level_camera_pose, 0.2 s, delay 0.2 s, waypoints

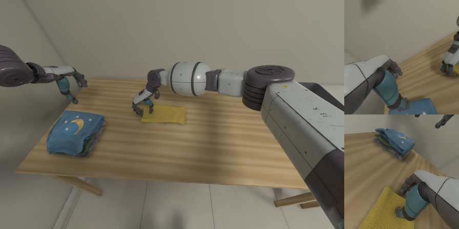R -167 592 544, 8 100 0, -100 8 2, 45, tips 21 26 153, 30 91 154, 6 90 154. L -430 380 472, 0 99 14, 2 14 -99, 80, tips 21 -8 153, 30 -108 154, 6 -108 154. Base. Head 0 49. Camera 1395, 0 75 66, 100 0 0
R458648386508600500400508502045t500500500i500500500m500500500 L392595368500599514502514401080t500500500i500500500m500500500 B500500500 E500500

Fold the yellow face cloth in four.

R460649386509600500400509502033t500506500i500495500m500494500 L392595368500599513501513401080t500499500i501499500m501499500 E497500
